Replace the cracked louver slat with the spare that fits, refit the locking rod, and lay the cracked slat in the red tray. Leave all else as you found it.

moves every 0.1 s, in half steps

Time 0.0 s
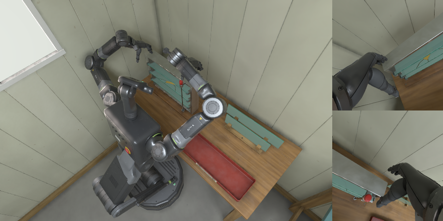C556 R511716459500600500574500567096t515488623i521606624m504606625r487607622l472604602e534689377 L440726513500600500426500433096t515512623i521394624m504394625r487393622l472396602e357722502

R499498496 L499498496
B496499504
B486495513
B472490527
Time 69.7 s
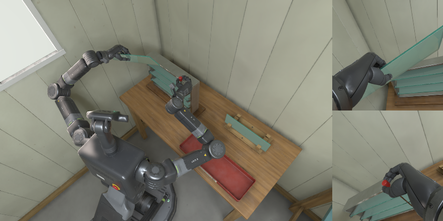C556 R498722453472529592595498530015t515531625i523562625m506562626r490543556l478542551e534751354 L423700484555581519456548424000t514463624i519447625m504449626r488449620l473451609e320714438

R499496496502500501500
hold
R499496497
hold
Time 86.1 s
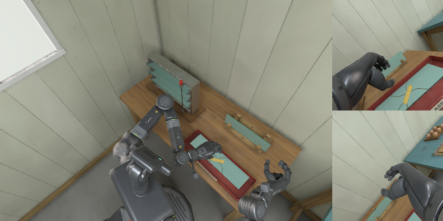C556 R588712321518529594598503481034t515523625i523572625m506571625r490540566l478539559e555745217 L539771356553583519424556467040t515481624i521426626m504426625r488425622l472424609e474727413

hold
hold
hold
hold
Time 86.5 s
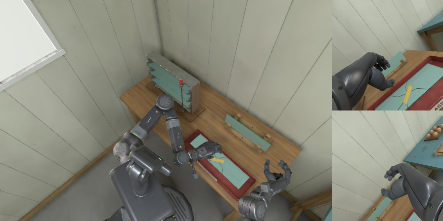C556 R588712321518529594598503481034t515523625i523572625m506571625r490540566l478539559e555745217 L539771356553583519424556467040t515481624i521426626m504426625r488425622l472424609e474727413

hold
hold
hold
hold
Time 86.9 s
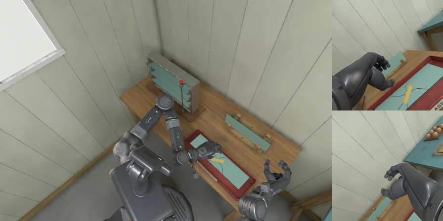C556 R588712321518529594598503481034t515523625i523572625m506571625r490540566l478539559e555745217 L539771356553583519424556467040t515481624i521426626m504426625r488425622l472424609e474727413

done
